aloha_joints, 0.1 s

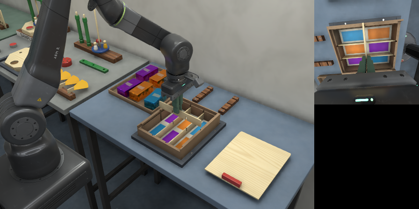R joints 22 37 91 0 51 69, 473 -241 99, 0 0 -100, -100 3 0, 3. Torso joints 434. Base. Camera -235 -764 768, 61 53 -59, 63 -77 -4
[0.391, 0.653, 1.591, -0.002, 0.894, 1.207, 0.03, 0.434, 0.000, 0.000, 0.000]

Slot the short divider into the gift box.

[0.391, 0.662, 1.600, -0.003, 0.878, 1.209, 0.03, 0.434, 0.000, 0.000, 0.000]
